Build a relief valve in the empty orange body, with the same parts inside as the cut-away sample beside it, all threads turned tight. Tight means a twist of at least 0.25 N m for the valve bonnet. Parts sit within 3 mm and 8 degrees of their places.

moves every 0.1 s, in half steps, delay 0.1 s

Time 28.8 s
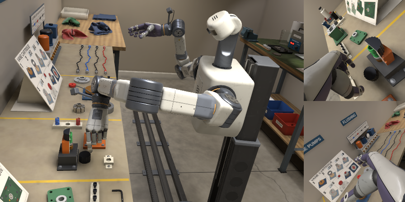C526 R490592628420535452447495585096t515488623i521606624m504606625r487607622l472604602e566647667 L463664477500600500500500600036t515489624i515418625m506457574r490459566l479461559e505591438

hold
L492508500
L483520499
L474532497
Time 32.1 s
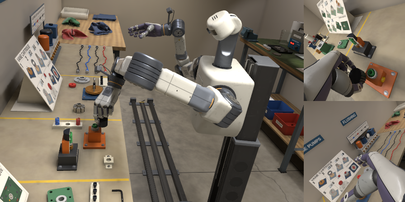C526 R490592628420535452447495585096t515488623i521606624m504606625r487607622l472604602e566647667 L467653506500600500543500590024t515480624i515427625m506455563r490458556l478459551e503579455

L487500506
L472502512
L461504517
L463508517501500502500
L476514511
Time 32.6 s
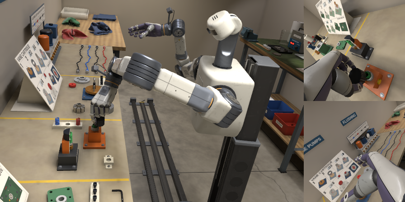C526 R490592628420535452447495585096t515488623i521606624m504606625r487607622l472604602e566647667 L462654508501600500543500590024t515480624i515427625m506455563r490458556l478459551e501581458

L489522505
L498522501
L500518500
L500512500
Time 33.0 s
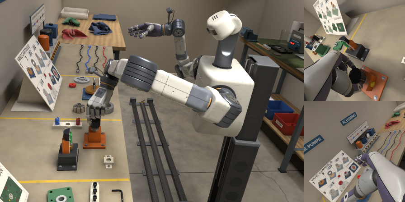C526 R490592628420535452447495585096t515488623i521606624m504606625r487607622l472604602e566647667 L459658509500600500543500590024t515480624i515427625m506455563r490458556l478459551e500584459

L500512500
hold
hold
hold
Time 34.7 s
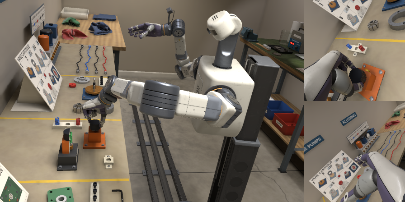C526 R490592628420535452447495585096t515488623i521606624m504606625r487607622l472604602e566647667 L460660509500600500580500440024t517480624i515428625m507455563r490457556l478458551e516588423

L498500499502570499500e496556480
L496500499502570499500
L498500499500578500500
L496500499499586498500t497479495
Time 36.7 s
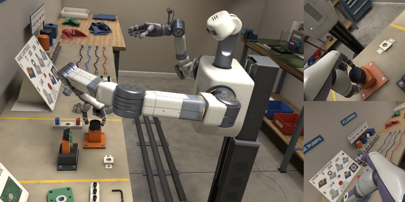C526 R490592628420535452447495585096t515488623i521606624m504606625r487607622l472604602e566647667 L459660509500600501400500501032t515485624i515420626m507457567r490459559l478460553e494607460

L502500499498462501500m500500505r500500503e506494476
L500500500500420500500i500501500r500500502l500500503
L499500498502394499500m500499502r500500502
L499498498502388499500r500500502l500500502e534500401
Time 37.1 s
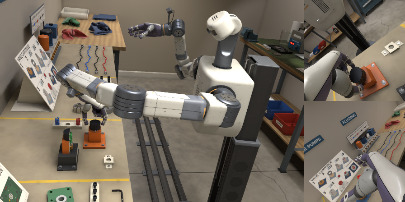C526 R490592629420535452447495585096t515488623i521606624m504606625r487607622l472604602e566647667 L459660509499600500405499467033t515486624i515420625m507457573r490459563l478461558e496608451

L501498498502386499500r500500502
L500498500502388499500r500500502l501500501e551484400
L501500502502386499500
L500498500502388499500e556468420
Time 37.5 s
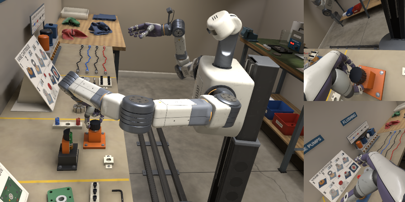C526 R490592628420535452447495585096t515488623i521606624m504606625r487607622l472604602e566647667 L459660509500600500447500415033t515486624i515420626m506456574r490459565l478461559e502606436

L502498499502392499500
L500498500501398502500
L501498502502410501500e537436477
L501498504502422501500e529416500
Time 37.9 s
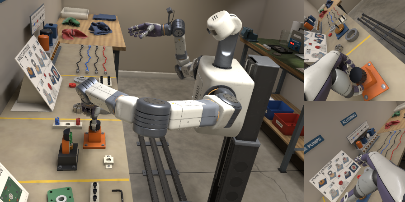C526 R490592628420535452447495585096t515488623i521606624m504606625r487607622l472604602e566647667 L459660509500600499518499402033t515486624i515420626m506456574r490459566l479461560e512599423

L501498502502430499500
L501500502500432500500e515406539
L500500500499434498500e509424539
L502500499499438498500e501464525
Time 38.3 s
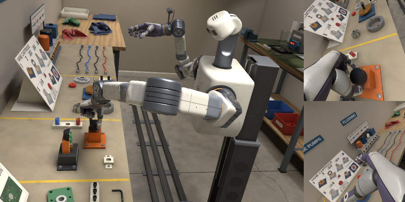C526 R490592628420535452447495585096t515488623i521606624m504606625r487607622l472604602e566647667 L459660509500600500568500427033t515486624i515420626m506456574r490459566l479461560e517578428

L500500500500436500500e491506507
L498500501500424500500e478534502
L498500499500406500500
L498498501500392500500
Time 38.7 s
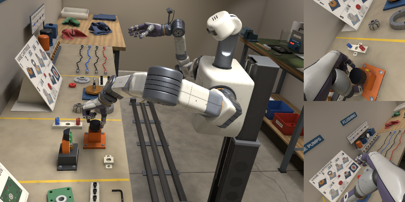C526 R490592628420535452447495585096t515488623i521606624m504606625r487607622l472604602e566647667 L460660509501600500594499467033t515486624i515420626m506456574r490459566l479461560e514581431

L499500502500388500500
L499500504500386500500e457484597
L500500500498388501500t500499500i500501500
L500500500498388499500t500496500i500504500e464496602
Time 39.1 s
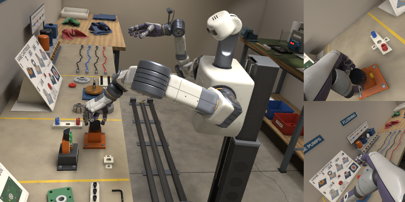C526 R490592628420535452447495585096t515488623i521606624m504606625r487607622l472604602e566647667 L459660509500600501591500541033t515486624i515420626m506456574r490459566l479461560e506579448

L500502500499388498500t500491499i501509499m500500498r500500498l500500498
L501502502499386498500t500495500i500506500m500500501r500501500l500501500e472516583
L501500502499386498500t500501500i500505500m500500501l500500501
L502502501499414498500t501497500r500500501l500500501
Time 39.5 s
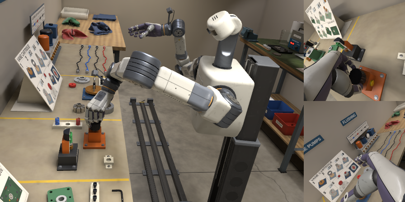C526 R490592628420535452447495585096t515488623i521606624m504606625r487607622l472604602e566647667 L459660509499600501536500593026t514482624i515426625m507456574r490460565l479461559e500581464

L504506501499458498500t501489499i501511498m500500498r500499499l500499498
L504504501500518500500t502482497i502518496m500500497r500500497l501500497
L504502501500572500500t501481496i502520495m500500497r500500497l501499497e515478465
L502502499500608500500t500480495i502521494m500500497r500500497l501499497
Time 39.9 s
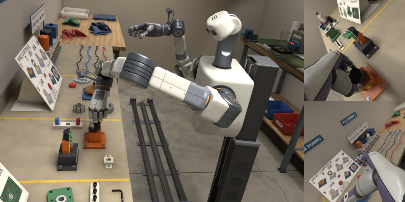C526 R489592628420535452447495585096t515488623i521606624m504606625r487607622l472604602e566647667 L459660509499600500520500598023t516480624i515427625m507456572r490460564l479461557e500582464

L502502499500620500500i503522494m500500497r500500497e529476421
L502502499500622500500m500500497r500500497l500500498
L504502499500624500500i503521495m500500497r500500497l500500498e539496397
L502502499500624500500
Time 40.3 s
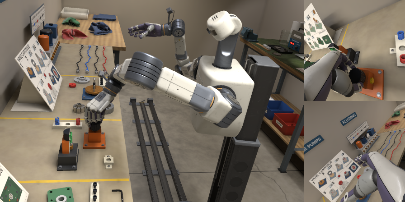C526 R490592628420535452447495585096t515488623i521606624m504606625r487607622l472604602e566647667 L459660509500600500584500554023t517480624i515428625m507456568r490460560l479460554e506579447

L502502499500624500500m500500497r500499497l500499498e547518393
L501502498500616500500
L501502498501604502500t498480496m500500497l500499498e540514428
L501502498500594500500e532506451
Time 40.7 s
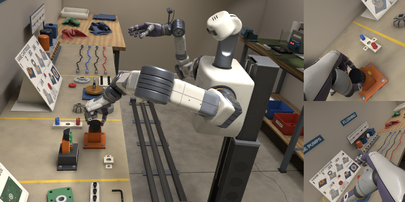C526 R490592628420535452447495585096t515488623i521606624m504606625r487607622l472604602e566647667 L460660509501600500597499477023t517480624i515428625m507456565r490459557l478459552e514582430

L501502498500584500500m500499498r499499499l500499499
L499502496501576502500e511536466
L499502496502572501500e501568460
L497502497502572501500e493596462
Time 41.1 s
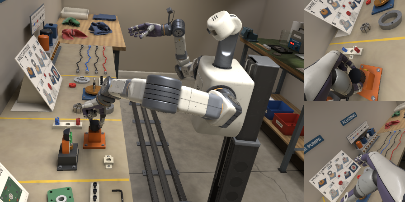C526 R490592629420535452447495585096t515488623i521606624m504606625r487607622l472604602e566647667 L460660510500600499571499429024t516480624i515428625m507455563r490458556l478458551e516588423

L497502497502578501500e487608475
L497502497501582502500e479610493
L497502497501592502500e471602515
L495502497500606500500
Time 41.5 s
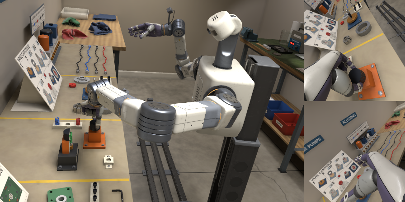C526 R490592628420535452447495585096t515488623i521606624m504606625r487607622l472604602e566647667 L460660509500600500525500403024t516480624i515428625m507455563r490458556l478458551e512609422

L495502497500616500500
L496502499501622502500
L496502499502624501500e442512597
L496502501502624499500e448490608
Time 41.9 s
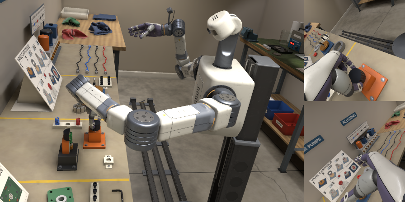C526 R490592628420535452447495585096t515488623i521606624m504606625r487607622l472604602e566647667 L460660509500600500450500413024t516480624i515428625m507455563r490458556l478458551e502616437

L496502501500624500500
L497502503501624502500e462472608
L497500503500606500500t499489498i502512498r500499500e476460590
L497500503500570500500t500499500i500501500r500500499e489460557
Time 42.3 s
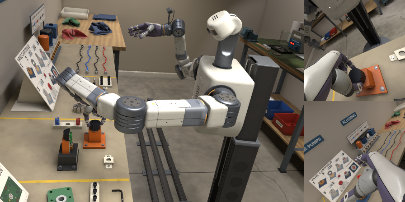C526 R490592628420535452447495585096t515488623i521606624m504606625r487607622l472604602e566647667 L460660509500600501402500479024t516480624i515428625m507455563r490458556l478458551e494611456

L499500502500534500500t500502500i500498500r500501500
L499500502501514502500t499504500i499496500r500501500
Lt498506500i500494500m500501502r500501502l500501501
Lm500501506r500501506l501502503
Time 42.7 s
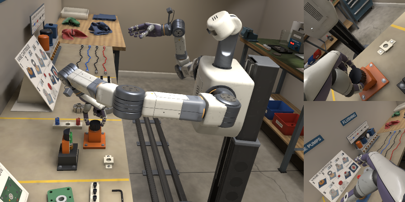C526 R490592628420535452447495585096t515488623i521606624m504606625r487607622l472604602e566647667 L460660509500600500400500501029t516483625i515424626m507455563r490459556l478458551e494608460

Lt499502500r500500505l501502506
L500500500500496500500m500500506r500500503l500500504
L500502500500462500500t500499500i500501500m500500506r500500502l500501502e507500473
L500502500500420500500i500501500r500500502l500500502
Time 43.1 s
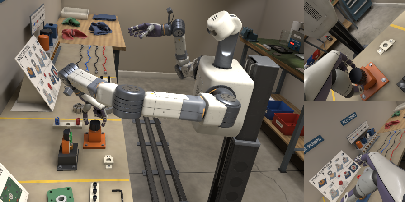C526 R490592628420535452447495585096t515488623i521606624m504606625r487607622l472604602e566647667 L460660509500600500400500499033t515487625i515420626m507456570r490459561l478460556e494608458

L499500498500394500500r500500502e525502414
L499500498502386499500r500500502
L499498498502388499500r500500502l500500501e544492398
L500500500502386499500m500500501r500500502
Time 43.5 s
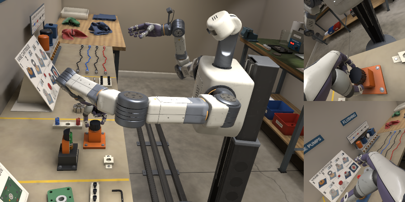C526 R490592628420535452447495585096t515488623i521606624m504606625r487607622l472604602e566647667 L460661509499600500419499442033t515486625i515421626m507456574r490459564l478460558e498608446

L500498500502386499500r500500502l501500501e556478405
L502498499502388499500
L502498499502392499500l501501501e556458432
L501500502502398501500
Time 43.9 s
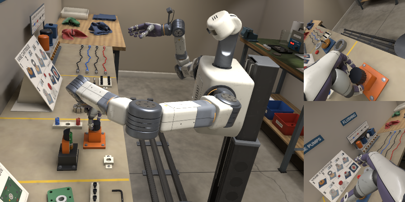C526 R490592628420535452447495585096t515488623i521606624m504606625r487607622l472604602e566647667 L460661509500600499492499400032t515486625i515421626m507456574r490460566l479460559e510603425

L501498502501410502500e538426479
L501498502502420501500
L500498500502430499500
L500500500502434499500
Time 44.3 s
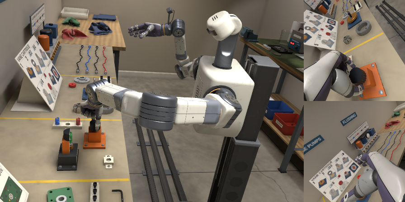C526 R490592628420535452447495585096t515488623i521606624m504606625r487607622l472604602e566647667 L460660509500600500550501413032t515486625i515421626m507456574r490460566l479461560e516589423

L500500500499434498500e504452522
L502502501499436498500e495488512
L500500500500434500500e488520501
L498500501500422500500e476530511
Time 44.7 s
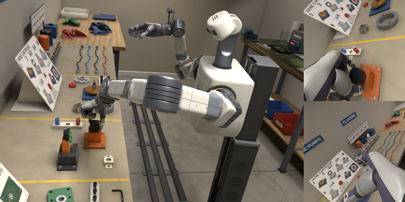C526 R490592628420535452447495585096t515488623i521606624m504606625r487607622l472604602e566647667 L460661509501600500582500443032t515486625i515421626m507456574r490460566l479461560e516585426

L498500499500404500500
L499500502500390500500
L499498502498386501500e452480588
L499498502498386501500
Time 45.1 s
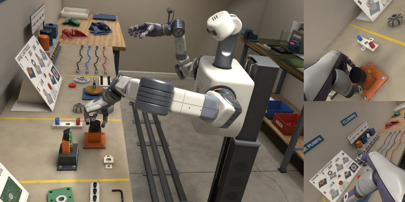C526 R490592628420535452447495585096t515488623i521606624m504606625r487607622l472604602e566647667 L460660509500600501600500506032t515486625i515421626m507456574r490460566l479461560e508585436

L500500500498388499500t500498500i500502500e458488601
L500502500499388498500t500496499i500504499m500500499r500500499
L500500500499388498500t500499500i500502500m499500500r500501500e467506590
L501502502499388498500t500495500i500505500r500501500
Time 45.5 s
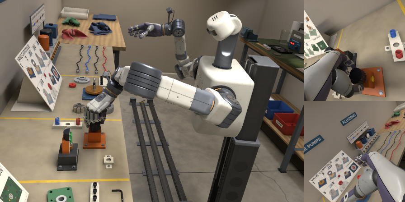C526 R490592628420535452447495585096t515488623i521606624m504606625r487607622l472604602e566647667 L460660509499600501568500574029t515483624i515424625m507456574r490460566l479461560e501585455

L501502502499388498500r500500501
L501502502499418498500t500495500i500505500r500499500e483522549
L500502500499460498500t500499500i500503500
L502502499500524500500t501492498i501511498m501500498r500500498l500500499
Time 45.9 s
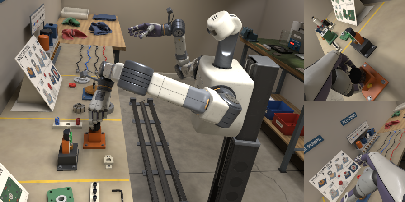C526 R489592628420535452447495585096t515488623i521606624m504606625r487607622l472604602e566647667 L459661509500600500510500600025t515481625i515425626m506456574r490460566l479461560e497588464

L502502499500578500500t502484497i502518496m501500497r500500497l500500497
L502500499500612500500t501480495i502521494m500500497l501500497e525472435
L500500500500618500500i502520495m500500497r500500497
L500500500501620502500i502521495m500500497r500500497l501499497e536484409
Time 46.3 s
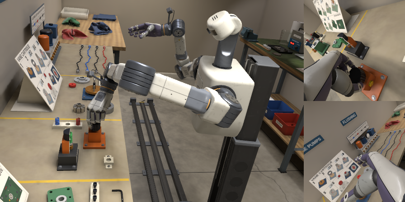C526 R490592628420535452447495585096t515488623i521606624m504606625r487607622l472604602e566647667 L460661509500600500559500581023t517480624i515427625m506456571r490460563l479461557e501585454

L500498500501620502500t499480495m500500497
L502498499500622500500m500500497r500500497l500500498e547508393
L501500498500620500500m500500497r500500497l500500498
L499500498502614499500e548524407
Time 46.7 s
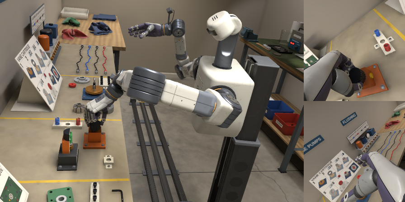C526 R490592628420535452447495585096t515488623i521606624m504606625r487607622l472604602e566647667 L460661509500600500599500511023t517479624i514427625m506456567r490460560l479460554e509586434

L499500498502600499500i504521495m500500497r500499498l500499498e542510434
L499500498502592499500
L499500498502582499500e522508469
L499498498502576499500t499481496m500499498r499499499l500499499
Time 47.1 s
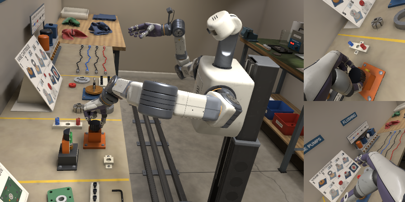C526 R490592628420535452447495585096t515488623i521606624m504606625r487607622l472604602e566647667 L460661509500600499588499452023t516479624i515427625m506456564r490459558l479460552e515588425

L498498499502572501500e502544479
L498498499502576501500e491572482
L498498499502580499500r500499499
L498500499500584500500
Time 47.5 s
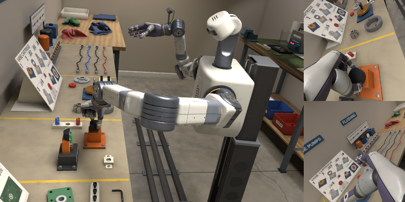C526 R490592628420535452447495585096t515488623i521606624m504606625r487607622l472604602e566647667 L460661509500600500552500415023t515480624i516427626m506455562r490459557l478459551e516596421

L498500501500592500500
L498498499499604498500e454544551
L498500499499616498500
L498498501500620500500e440522590
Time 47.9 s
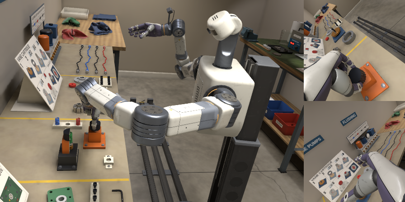C526 R490592628420535452447495585096t515488623i521606624m504606625r487607622l472604602e566647667 L460661509499600500482500402023t515479624i516427626m506455562r490458556l478459551e506609429

L498498501500622500500
L498498501499622498500e448504610
L498498501498622499500
L499498502498620499500t500482496i502519495r500499499e465486610
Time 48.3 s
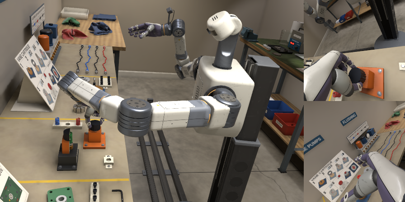C526 R490592628420535452447495585096t515488623i521606624m504606625r487607622l472604602e566647667 L460661509499600501415500447023t515479624i516427626m506455562r490458556l478459551e497611449

L499498502498596499500t500492499i501509499e480480583
L501498502498558499500t500501500i500499500r500501500
L500498500498524501500t499503500i500497500r500501500e496482522
L500498500498508501500t499504500i500496500
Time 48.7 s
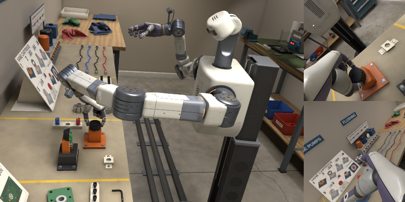C526 R490592628420535452447495585096t515488623i521606624m504606625r487607622l472604602e566647667 L460661509500600501400500498025t517480625i516426626m506455562r490457556l478459551e494608459

Lt499505500i500495500m500501504r500500503l500501502
Lm500502507r500501504l500502505
Li499498500m500501509r500501507l500501504
L500500500500488500500
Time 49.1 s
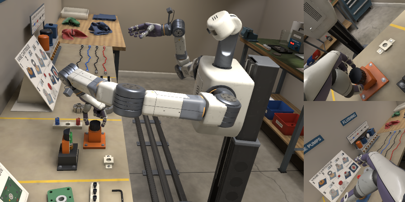C526 R490592628420535452447495585096t515488623i521606624m504606625r487607622l472604602e566647667 L460661509500600500400500502032t515486625i516420626m506457568r490459560l478460554e494607460

L500500500500450500500m500499505r500501504l501500502
L499502498500412500500r500500502
L499500498500390500500r500500502l500500502e528502409
L501500498502386499500t500499500l500500502
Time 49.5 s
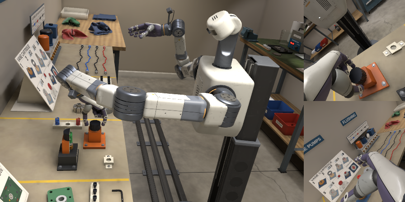C526 R490592628420535452447495585096t515488623i521606624m504606625r487607622l472604602e566647667 L460661509499600500407499462033t515486625i515420626m506456574r490460565l479460557e497608449

L502498499502386499500r500500501e546490398
L502500501502386499500
L501498502502388499500l500500501e556476411
L500498500502390499500
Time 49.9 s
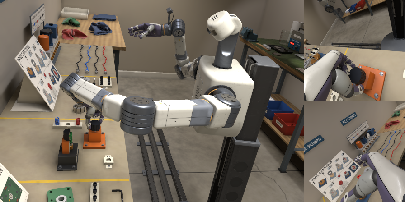C526 R490592628420535452447495585096t515488623i521606624m504606625r487607622l472604602e566647667 L460661509500600499461499408033t515486625i515420626m506456574r490460566l479460558e506605431

L500498500502394499500e552452442
L502500501502400501500
L501498502502412501500e534426486
L501498502502424501500e525416507
